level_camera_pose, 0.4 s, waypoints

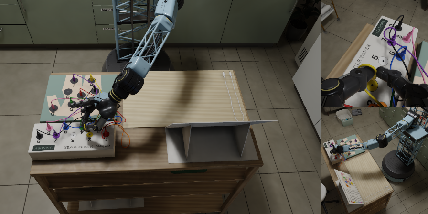R -253 1029 668, -66 68 -31, -46 -4 89, 0, tips 0 -12 176, 30 105 172, 0 11 179, -30 95 176. Base. Camera 1970, 5 80 60, 100 -6 0
R437757417434568469454496589000t500500500i500500500m500500500r500500500 B500500500

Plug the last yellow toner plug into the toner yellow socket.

R439763418434568468454497588000t500508496i500503498m500487495 B500500501
